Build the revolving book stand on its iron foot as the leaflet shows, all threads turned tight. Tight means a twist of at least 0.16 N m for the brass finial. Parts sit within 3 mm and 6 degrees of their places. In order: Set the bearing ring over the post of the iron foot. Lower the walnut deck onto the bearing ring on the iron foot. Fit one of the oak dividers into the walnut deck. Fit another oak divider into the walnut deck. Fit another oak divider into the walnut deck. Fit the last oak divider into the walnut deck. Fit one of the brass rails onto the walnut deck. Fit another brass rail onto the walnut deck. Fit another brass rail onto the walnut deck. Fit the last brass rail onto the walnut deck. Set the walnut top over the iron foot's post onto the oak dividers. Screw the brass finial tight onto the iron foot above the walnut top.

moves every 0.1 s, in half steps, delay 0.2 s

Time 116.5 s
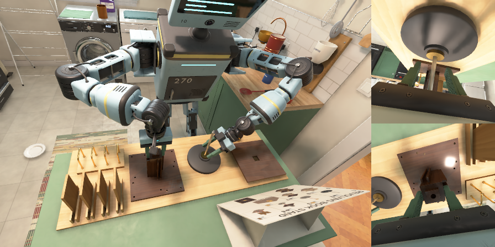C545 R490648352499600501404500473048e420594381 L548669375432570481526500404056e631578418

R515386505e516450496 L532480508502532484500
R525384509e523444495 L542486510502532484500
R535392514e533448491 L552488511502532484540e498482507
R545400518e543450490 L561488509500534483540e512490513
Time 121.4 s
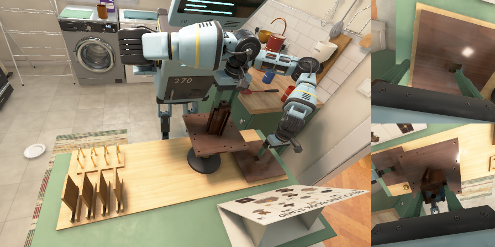C545 R548598376500600501403500474048e473557379 L632674383500600499404500474104e659587448

R500504500
hold
hold
R500524500e496508496
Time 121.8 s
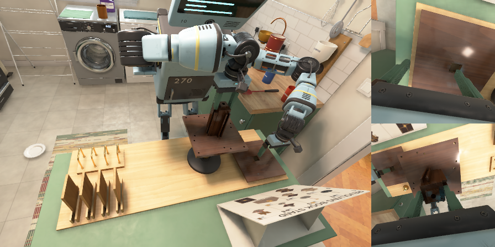C545 R548600376500600501403500474048e473558378 L632674383500600499404500474104e659587448

R500554500e497522489
R500570500e496526487
R499568501
R499564501
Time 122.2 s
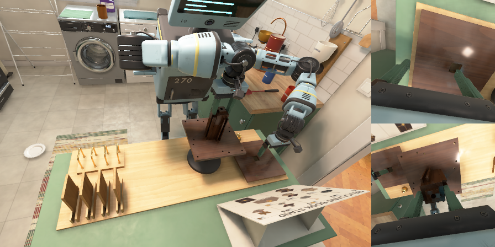C545 R548606376500600501403500474048e473560377 L632674383500600499404500474104e659587448

R499564501
R500566500
R501566501
R500564503e500528492
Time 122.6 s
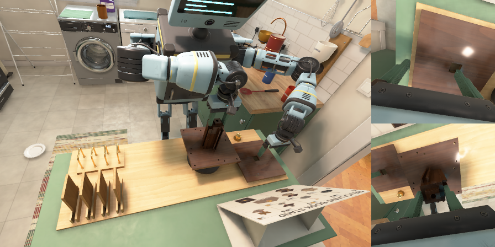C545 R548624376500600501403500474048e472567374 L632674383500600499404500474104e659587448

R499558501e504526493
R500540500e502516496
R500520500
hold
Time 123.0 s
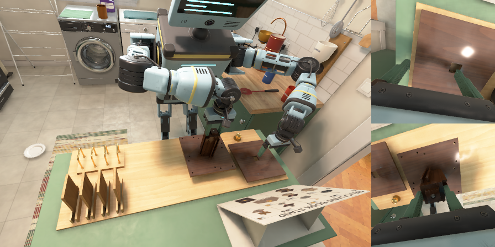C545 R548638376500600501403500474048e472574372 L632674383500600499404500474104e659587448

R500498503
hold
hold
R500502500500498500516
